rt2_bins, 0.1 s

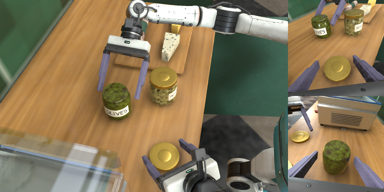R 628 -49 972, 4 82 -57, 100 -5 0, 112. L 449 104 935, 53 -62 -57, -76 -64 0, 104. Camera 394 440 1620, 18 -59 -79, -97 -25 -4

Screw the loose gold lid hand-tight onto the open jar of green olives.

0 128 133 123 128 128 128 32 129 128 125 128 128 128 48
